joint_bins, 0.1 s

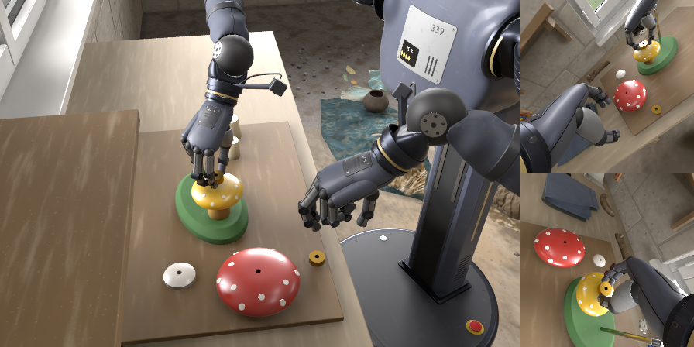R joints 106 33 -115 107 67 -46 56, 549 -51 140, 0 0 -100, 86 52 -1, 23, tips 15 28 124, 24 67 125, 6 66 125, -10 42 56, -22 42 51. L joints 65 66 -52 126 75 -74 26, 471 220 215, 0 0 -100, -86 50 0, 54, tips 15 -12 124, 23 -81 125, 6 -81 126, -10 -40 66, -21 -39 59. Torso joints 624. Base. Camera 859 674 793, -38 -67 -64, -87 50 -1

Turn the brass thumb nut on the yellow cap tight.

126 119 132 129 122 100 168 21 128 132 126 128 126 128 128 127 127 128 128 128 128 128 128 128 128 128 128 128 128 128 145 128 128 128 128 128 128 128 128 128 128 128 128 128 128 128 128 128 128 128
